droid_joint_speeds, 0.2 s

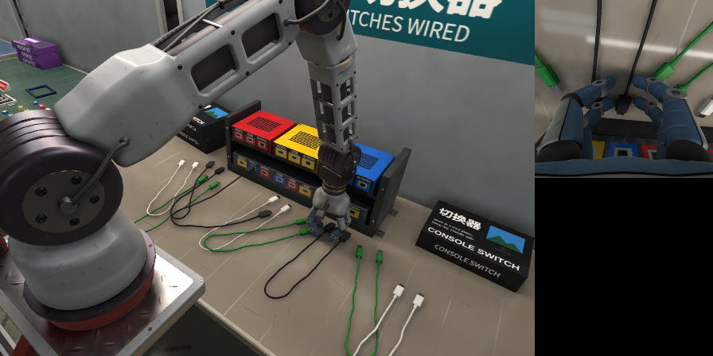R joints 16 62 101 0 18 -113, 705 -147 815, 0 0 -100, -13 99 0, 21, tips 19 -18 147, 18 19 146, -18 23 147, -18 -22 147. Torso joints 564. Base. Camera 66 -386 1481, 66 46 -59, 58 -81 2

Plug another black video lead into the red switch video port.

[0.00, 0.00, 0.00, 0.00, 0.00, 0.00, 0.90, 0.000, 0.016, 0.000, 0.000, -0.013, 0.000, 0.000, -0.010, 0.000, 0.000, 0.010, 0.000, 0.000, 0.000, 0.000, 0.00]
